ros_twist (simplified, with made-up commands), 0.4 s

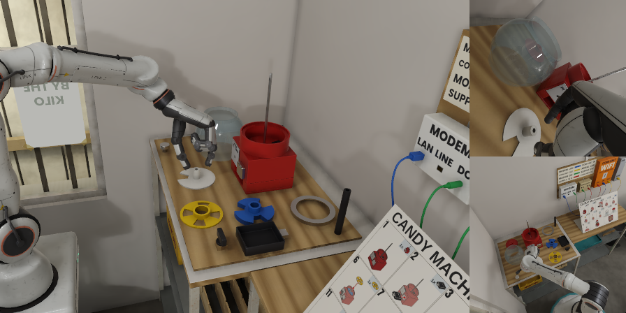R 546 174 73, 1 -35 -94, 100 1 1, 25, tips 21 34 176, 22 99 178, 9 62 105, -14 57 93, -30 56 85. Base. Camera 312 -829 701, 28 81 -51, 95 -30 5

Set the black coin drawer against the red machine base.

twist: {linear: {x: 0.064, y: -0.175, z: 0.049}, angular: {x: 0.28, y: -0.05, z: 0.12}}
gripper: {position: 0.025}
thumb: {thumb_x: 0.000, thumb_y: 0.000, thumb_z: 0.000}
index: {index_x: 0.000, index_y: 0.000, index_z: 0.000}
middle: {middle_x: 0.000, middle_y: 0.000, middle_z: 0.000}
ring: {ring_x: 0.000, ring_y: 0.000, ring_z: 0.003}
little: {little_x: 0.000, little_y: 0.000, little_z: 0.000}
cmd_vel: {linear: {x: 0.000, y: 0.000}, angular: {z: 0.000}}
